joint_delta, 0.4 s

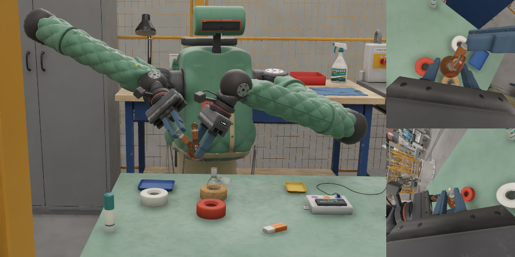R joints -37 127 37 125 42 -34 -44, 796 -248 216, 84 26 -48, -17 -71 -68, 18. L joints 83 14 -67 87 -89 81 -8, 807 -199 164, 1 -52 -85, -98 -16 9, 50. Torso joints 526. Camera 2147 -403 549, -96 14 -23, 14 99 1

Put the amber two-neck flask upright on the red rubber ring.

R493503504502492495508482 L500500501500501500501490
